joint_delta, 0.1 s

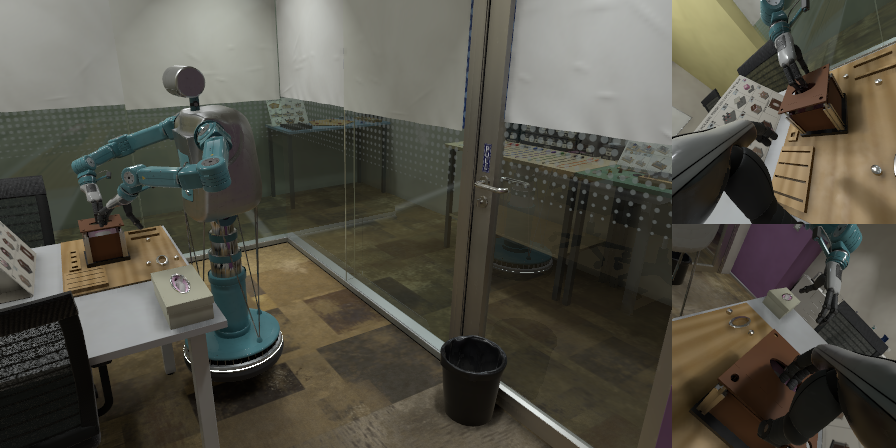R joints 76 29 -83 87 96 -56 -42, 477 -38 910, 1 0 -100, -2 100 0, 54, tips 16 12 124, 21 80 125, 4 81 125. L joints 53 74 -58 125 73 -51 3, 419 252 950, 0 0 -100, -70 71 0, 96, tips 15 29 113, 22 -122 114, 4 -123 115. Torso joints 325. Base. Camera 530 2005 1517, -45 -82 -34, -87 49 -2

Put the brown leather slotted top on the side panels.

R489499500494498509490485t501516498i500489499m500494499 Lt500500500i500499500m500500500
